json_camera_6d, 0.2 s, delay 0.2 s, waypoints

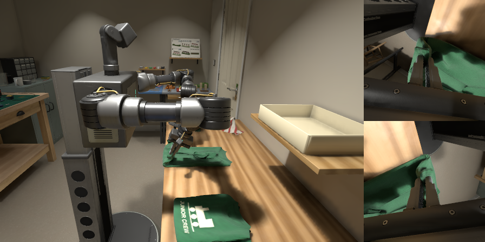R -46 156 995, -42 76 49, -90 -39 -17, 7. L -54 103 1141, -39 92 7, 90 37 23, 7. Base. Camera 566, 2 -94 -34
{"right": {"position": [-0.046, 0.156, 0.995], "rotation": [-0.062, 0.515, -0.855, -0.903, -0.393, -0.171], "gripper": 0.007}, "left": {"position": [-0.054, 0.103, 1.141], "rotation": [-0.186, -0.158, 0.970, 0.900, 0.368, 0.232], "gripper": 0.007}, "base": [0.000, 0.000, 0.000]}

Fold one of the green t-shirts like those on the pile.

{"right": {"position": [0.007, 0.165, 1.002], "rotation": [-0.082, 0.511, -0.855, -0.905, -0.398, -0.152], "gripper": 0.007}, "left": {"position": [0.000, 0.112, 1.147], "rotation": [-0.152, -0.141, 0.978, 0.918, 0.348, 0.193], "gripper": 0.004}, "base": [0.000, 0.000, 0.000]}
